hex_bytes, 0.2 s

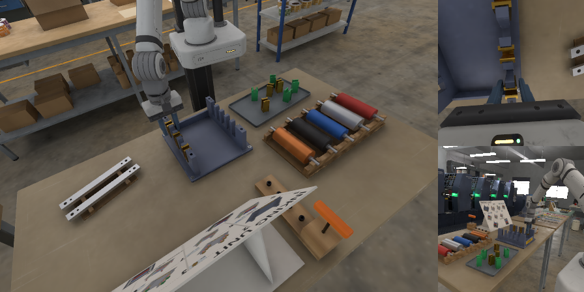R -208 486 544, 0 100 1, -86 0 -52, 33. Base. Camera 552, -7 73 68, 100 9 0

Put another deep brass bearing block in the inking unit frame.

8028007AB800800800B28800800800
